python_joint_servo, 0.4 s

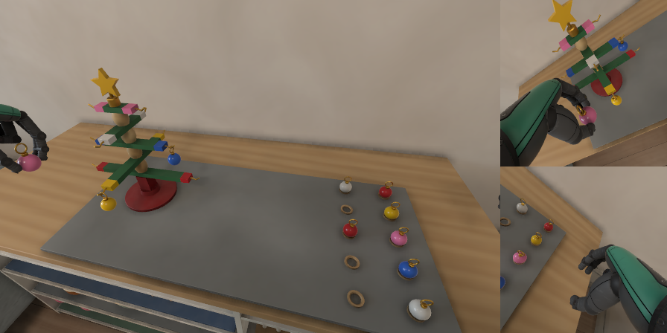R joints 56 82 -44 113 67 -63 33, 519 -360 185, 0 1 -100, 100 0 0, 48, tips 15 15 124, 24 78 126, 6 78 125, -10 40 66, -22 39 59. L joints 53 119 -45 103 119 -57 -6, 391 527 277, -10 -10 -99, -99 -4 10, 27, tips 15 -25 124, 24 -68 126, 7 -67 125, -10 -42 57, -22 -41 52. Torso joints 221. Base. Head 14 30. Camera 154 22 523, 75 21 -62, 24 -97 -4
right.servo_j([0.982, 1.426, -0.772, 1.974, 1.176, -1.104, 0.573])
right.gripper.move(0.048)
right.move_thumb(0.015, 0.015, 0.124)
right.move_index(0.024, 0.078, 0.126)
right.move_middle(0.006, 0.078, 0.125)
right.move_ring(-0.010, 0.040, 0.066)
right.move_little(-0.022, 0.039, 0.059)
left.servo_j([0.917, 2.074, -0.780, 1.804, 2.069, -1.004, -0.097])
left.gripper.move(0.027)
left.move_thumb(0.015, -0.025, 0.124)
left.move_index(0.024, -0.068, 0.126)
left.move_middle(0.007, -0.067, 0.125)
left.move_ring(-0.010, -0.042, 0.057)
left.move_little(-0.022, -0.041, 0.052)
torso.move(0.221)
base.move(0.000, 0.000, 0.000)
head.move(0.250, 0.521)

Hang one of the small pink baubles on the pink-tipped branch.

right.servo_j([0.982, 1.430, -0.772, 1.976, 1.177, -1.102, 0.574])
right.move_index(0.024, 0.079, 0.126)
right.move_little(-0.021, 0.039, 0.059)
left.servo_j([0.720, 1.841, -0.458, 1.524, 1.912, -1.176, -0.075])
left.gripper.move(0.013)
left.move_thumb(0.015, -0.035, 0.122)
left.move_index(0.023, -0.063, 0.124)
left.move_middle(0.006, -0.063, 0.124)
left.move_ring(-0.011, -0.042, 0.057)
left.move_little(-0.021, -0.041, 0.052)
head.move(0.248, 0.522)
